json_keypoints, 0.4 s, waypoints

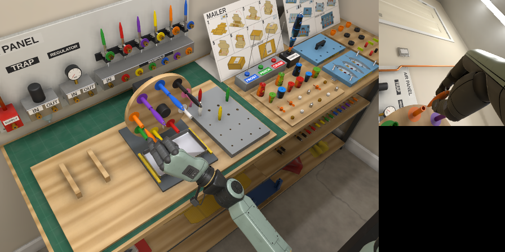R 360 -548 1003, 26 -96 7, 67 23 71, 1, tips 20 41 148, 22 68 150, 8 54 76, -14 52 67. Base. Camera 517 27 1732, -28 -61 -74, -92 39 3
{"arm": {"points": [328.4, -432.2, 994.2, 352.8, -550.1, 995.3, 366.7, -545.3, 1009.8], "thumb": [19.8, 41.0, 148.4], "index": [22.3, 67.6, 150.5], "middle": [8.0, 53.8, 76.0], "ring": [-13.8, 51.5, 67.0]}, "base": [0.0, 0.0, 0.000]}

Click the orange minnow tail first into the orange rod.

{"arm": {"points": [325.9, -438.6, 996.2, 352.9, -555.9, 994.3, 366.4, -551.4, 1008.4], "thumb": [21.4, 50.9, 145.5], "index": [23.7, 57.3, 147.2], "middle": [7.9, 53.9, 76.4], "ring": [-13.8, 51.6, 66.9]}}
